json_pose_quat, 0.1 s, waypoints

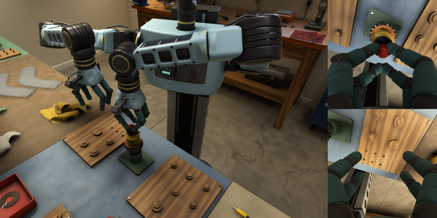R 323 -240 1051, 0 0 -100, -3 -100 0, 61, tips 19 -38 131, 19 38 131, -19 38 131, -19 -38 131. L 359 -81 1026, 0 0 -100, -2 -100 0, 8, tips 19 13 129, 19 -12 129, -19 -5 129, -19 5 129. Base. Camera 794 169 1467, -75 -26 -61, -32 95 0
{"right": {"position": [0.323, -0.240, 1.051], "rotation": [0.001, -1.000, 0.015, 0.000], "gripper": 0.061, "thumb": [0.019, -0.038, 0.131], "index": [0.019, 0.038, 0.131], "middle": [-0.019, 0.038, 0.131], "ring": [-0.019, -0.038, 0.131]}, "left": {"position": [0.359, -0.081, 1.026], "rotation": [0.002, 1.000, -0.012, -0.001], "gripper": 0.008, "thumb": [0.019, 0.013, 0.129], "index": [0.019, -0.012, 0.129], "middle": [-0.019, -0.005, 0.129], "ring": [-0.019, 0.005, 0.129]}, "base": [0.000, 0.000, 0.000]}

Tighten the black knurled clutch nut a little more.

{"right": {"position": [0.323, -0.239, 1.051], "rotation": [0.001, -1.000, 0.020, 0.000], "gripper": 0.060, "thumb": [0.019, -0.040, 0.131], "index": [0.019, 0.039, 0.131], "ring": [-0.019, -0.039, 0.131]}, "left": {"position": [0.358, -0.081, 1.027], "rotation": [0.001, 1.000, -0.007, -0.001], "gripper": 0.000, "thumb": [0.019, 0.008, 0.127], "index": [0.019, -0.003, 0.125], "middle": [-0.019, 0.000, 0.125], "ring": [-0.019, 0.000, 0.125]}}
